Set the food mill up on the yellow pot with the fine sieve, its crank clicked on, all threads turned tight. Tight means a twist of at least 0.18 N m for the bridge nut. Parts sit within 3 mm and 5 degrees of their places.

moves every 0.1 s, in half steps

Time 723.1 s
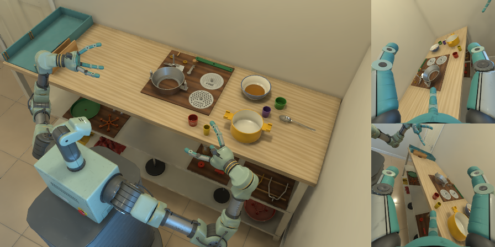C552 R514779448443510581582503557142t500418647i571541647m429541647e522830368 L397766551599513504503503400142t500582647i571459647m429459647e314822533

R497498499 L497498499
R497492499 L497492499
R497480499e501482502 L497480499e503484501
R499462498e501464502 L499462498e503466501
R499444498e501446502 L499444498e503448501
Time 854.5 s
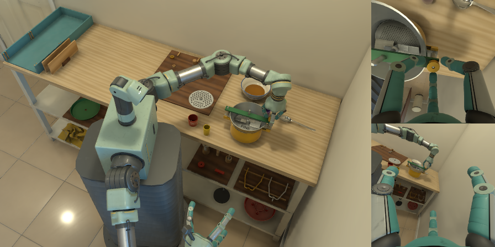C552 R518757359548510587587504452142t500418647i571541647m429541647e449807318 L596817507500600500592500538037t500526646i523487647m477487647e536762544

L496498501500354500500
L496498501500354500500
L499498503500354500500
L499498503500354500500
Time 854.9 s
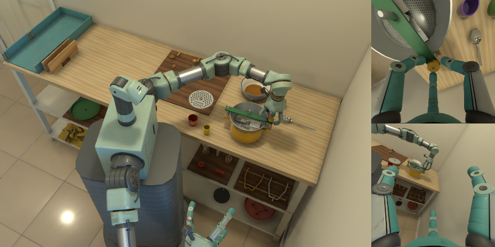C552 R518757359548510587587504452142t500418647i571541647m429541647e449807318 L596817507500600500538500592037t500526646i523487647m477487647e536764544

L499498503500354500500
L496498501500354500500e508530488
L496498501500352500500
L496500501500352500500
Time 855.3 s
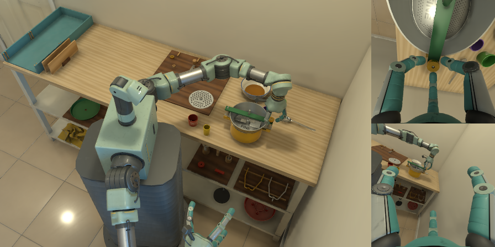C552 R518757359548510587587504452142t500418647i571541647m429541647e449807318 L596817506500600500461500592037t500526646i523487647m477487647e536768543

L497498503500352500500
L497498503500354500500
L499498503500362500500
L499498503500398500500
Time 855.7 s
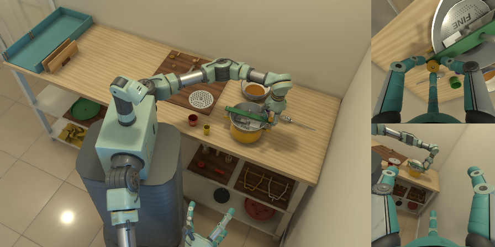C552 R518757359548510587587504452142t500418647i571541647m429541647e449807318 L596818507500600500407500537037t500526646i523487647m477487647e537772543

L499498503500440500500
hold
L496498501
hold
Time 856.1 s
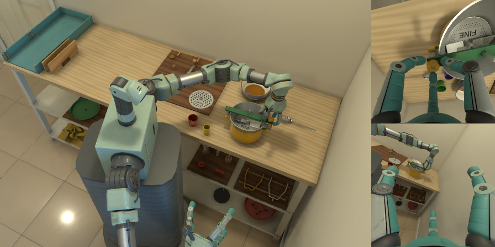C552 R518757359548510587587504452142t500418647i571541647m429541647e449807318 L596818507499600500401499512037t500526646i523487647m477487647e537773542

hold
hold
Lt500495500i494503499m505503499
hold
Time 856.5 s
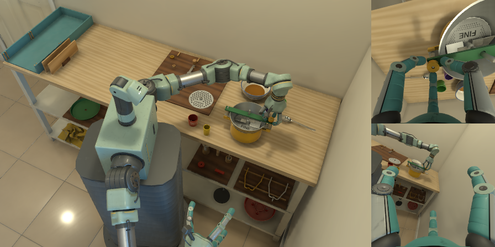C552 R518757359548510587587504452142t500418647i571541647m429541647e449807318 L596817506499600500401499512032t500524646i521488647m479488647e537773542

Lm505503500
Lt500495500i496502500m504502500
Lt500495500i496502500m504502500
Li496502500m499500500
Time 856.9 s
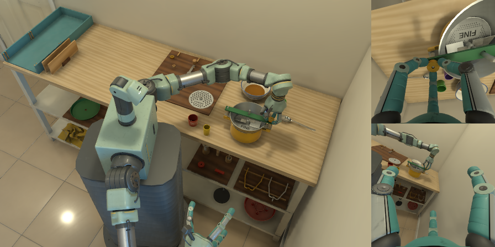C552 R518757359548510587587504452142t500418647i571541647m429541647e449807318 L596817507499600500401499512023t500519647i516490647m482490647e537773542

Lt500498499i498501499m503502499
Lt500494497i492505496m510505496
Lt500491495i489507493m514508493
Li489507494
L497498503500524500500t500492496
L496498501500566500500m511506495
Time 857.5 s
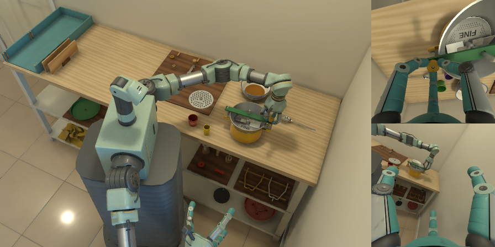C552 R519757359548510587587504452142t500418647i571541647m429541647e449807318 L596818507499600500401499514021t500518646i516491646m483491646e537773542

L496498501500608500500t500492497
L496498501500632500500
L497498503500642500500
L497498503498644501500
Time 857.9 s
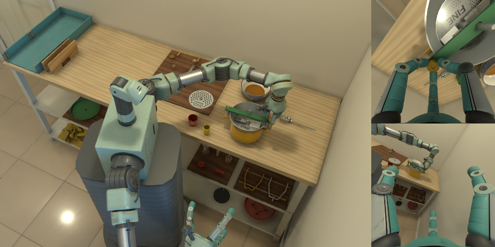C552 R518757359548510587587504452142t500418647i571541647m429541647e449807318 L596818506500600501427499569021t500518646i516491646m483491646e536770543

L497498503498646501500m512505495
L497498503498646501500
L497498503500646500500
L497498503500646500500
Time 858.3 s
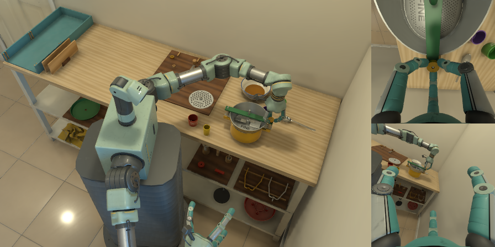C552 R518757359548510587587504452142t500418647i571541647m429541647e449807318 L596818507500600500497500600021t500518646i516491646m483491647e536766543

L497498503500648500500
L497498503500648500500
L497498503500648500500
L497498503500646500500t500491496i488508494m514506493
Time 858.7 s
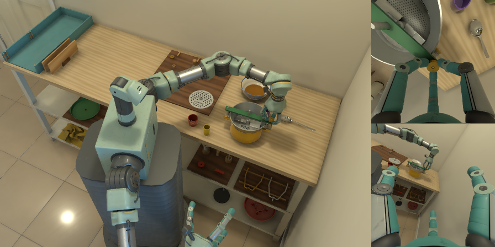C552 R518757359548510587587504452142t500418647i571541647m429541647e449807318 L596818507500600500570500572021t500518646i515491646m483491647e536763544

L497498503498646501500t500492497i490507495m513505494
L497498503498646501500
L497498503498646501500t500491496i489508494m514506493
L497498503500646500500t500489495i487509493m516507492
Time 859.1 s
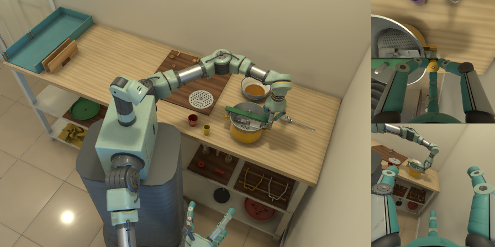C552 R518757359548510587587504452142t500418647i571541647m429541647e449807318 L596818507500600500600500501021t500518646i515491646m483491646e535760544

L497498503499646498500t500488494i485509492m517507491
L497498503499648498500
L497498503500648500500
L495498504500648500500t500492497i490507495m512504495
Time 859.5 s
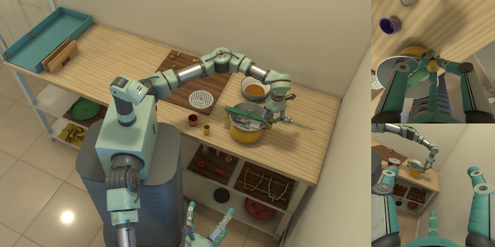C552 R519757359548510587587504452142t500418647i571541647m429541647e449807318 L596818507500600500571500430020t500518646i516491646m484491646e535758544

L496498501500646500500
L496498501500646500500t500491496i488507494m513505494
L496498501500646500500t500492496i489506494m511505494
L496498501500646500500m511505495
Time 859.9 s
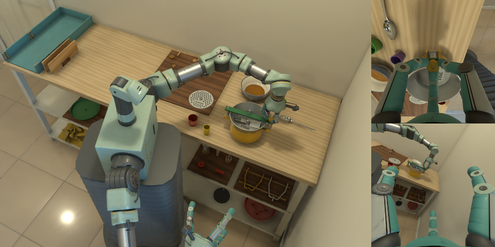C552 R518757359548510587587504452142t500418647i571541647m429541647e449807318 L596818507500600500500500400021t500518646i516491646m484491646e535756543

L497498503500648500500
L497498503500648500500
L497498503500648500500
L496498501500646500500t500491496i487508493m513506494
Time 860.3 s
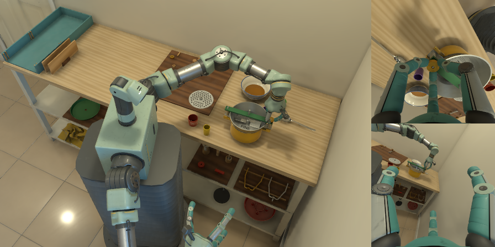C552 R518757359548510587587504452142t500418647i571541647m429541647e449807318 L596818507500600500429500430021t500518646i516491646m484491646e535754543

L496498501501622502500t500492497i489507495m511505495
L496498501500580500500i489507494
L496498501500540500500
Lt500493497
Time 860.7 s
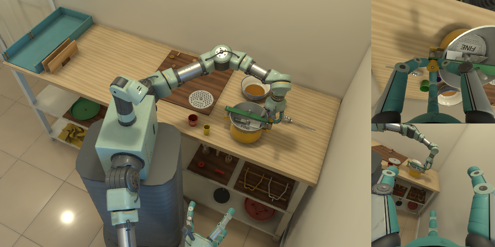C552 R519757359548510587587504452142t500418647i571541647m429541647e449807318 L596818507500600500403500476021t500518646i516491646m484490646e535753542

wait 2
Lt500494498i491505496m509504496
Lt500498499i497502499m503501499
Lt500501500i501500500m499500500
Lt500502500i502499500m498499500
Lt500503500i503499500m497499500
Lt500504500i504498500m497498500
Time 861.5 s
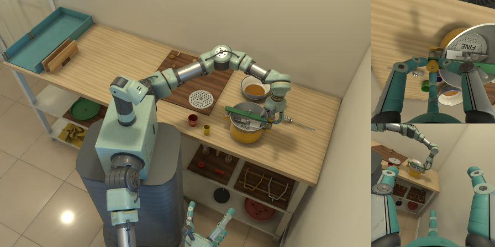C552 R518757359548510587587504452142t500418647i571541647m429541647e449807318 L596818507500600500403500478027t500521646i519489646m481489647e535753542

Lt500506500i504497500m496498500
Li503498500
hold
hold
L497498503500494500500
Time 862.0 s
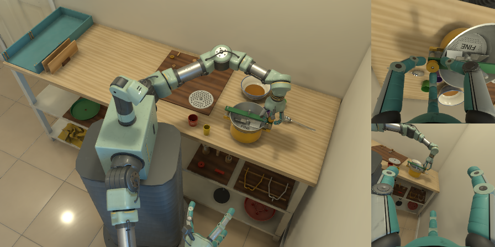C552 R518757359548510587587504452142t500418647i571541647m429541647e449807318 L596818507500600500403500478035t500526646i522487646m478487647e535753542

L497498503500458500500i501500500m499500500e507514495
L497498503498416501500
L499498503498382501500
L499498503500366500500
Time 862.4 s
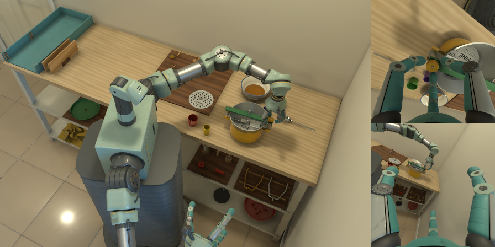C552 R518757359548510587587504452142t500418647i571541647m429541647e449807318 L596818507499600500420499439036t500526646i523487646m477487647e535755543

L499498503500360500500
L497496503500358500500
L496498501500358500500
L497498503500358500500
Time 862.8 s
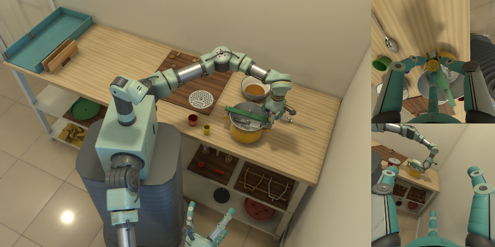C552 R518757359548510587587504452142t500418647i571541647m429541647e449807318 L596818507499600500484500401036t500526646i523487647m477487647e535756543

L497498503500360500500
L497498503500358500500
L497498503500358500500
L496498501500358500500
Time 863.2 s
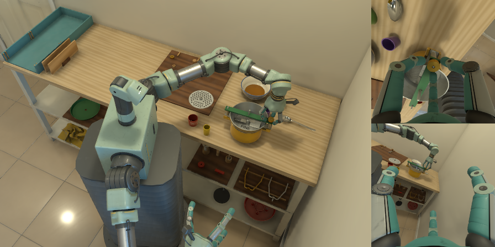C552 R518757359548510587587504452142t500418647i571541647m429541647e449807318 L596818507499600499557500418036t500526646i523487647m477487647e535758543

L498498501502358499500
L496498501502360499500
L496498501500358500500
L496498501499360498500
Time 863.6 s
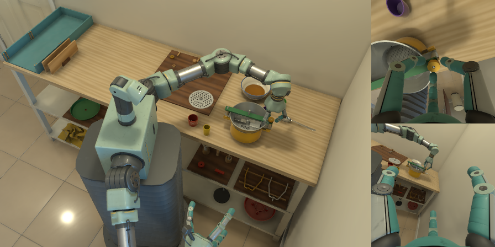C552 R518757359548510587587504452142t500418647i571541647m429541647e449807318 L596818507500600500598500480036t500526646i523487647m477487647e535759544

L499498503499358498500
L499498503500358500500e504522494
L499498503500358500500
L498498501500366500500
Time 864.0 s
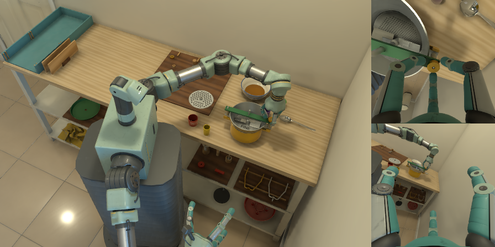C552 R518757359548510587587504452142t500418647i571541647m429541647e449807318 L596818507500600500585500553036t500526646i523487647m477487647e535762544

L496498501500402500500
L496498501500442500500
hold
hold
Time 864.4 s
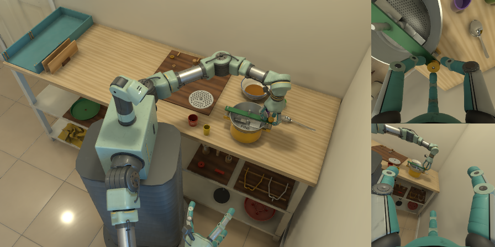C552 R518757359548510587587504452142t500418647i571541647m429541647e449807318 L596818507500600500562500579036t500526646i523487646m477487647e536764544

hold
hold
Lt500496500i496502500m505502500
hold
Li496502500m505502500
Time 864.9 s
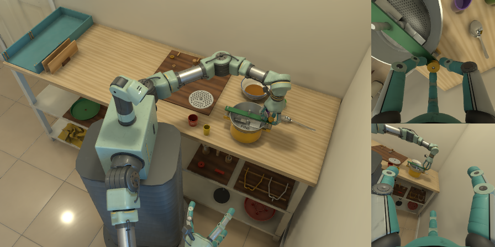C552 R518757359548510587587504452142t500418647i571541647m429541647e449807318 L596818507500600500561500579029t500523646i520489647m481489647e536764544

Lt500496500i496502500m505503500
Lt500496500i496502500m504503500
Li496502500m500501499
Lt500501500i496502500m500500499
Lt500499500i499500500m503502499
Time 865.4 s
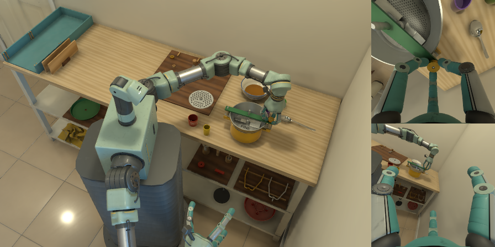C552 R518757359548510587587504452142t500418647i571541647m429541647e449807318 L596818507500600500562500579024t500520646i516491647m482489647e536764544

Lt500492497i491505495m512507495
Lt500486494i484509490m519511490
L497498503500522500500i483510490m519511490
L497498503500560500500t500487494i484509491
L497496503500596500500
